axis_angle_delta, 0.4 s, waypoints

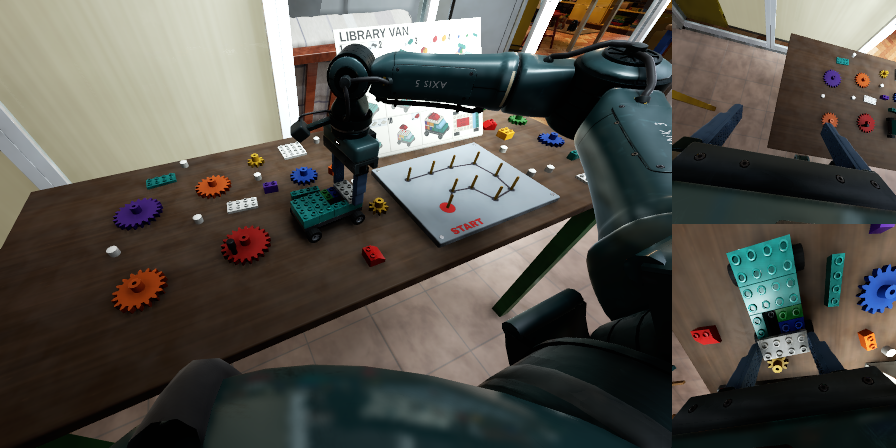R 481 -227 63, 0 0 -100, 100 9 0, 63. L 369 401 340, 56 1 -83, 0 -100 -1, 110. Base. Head -24 46. Camera 103 -33 398, 64 -28 -72, -41 -91 0

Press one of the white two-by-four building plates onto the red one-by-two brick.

right position: 0.0 0.0 0.0; rotation: 1.00 -0.08 -0.03 0.1; gripper: 7.4
left position: 0.0 0.0 0.0
base: 0.0 0.0 0.0
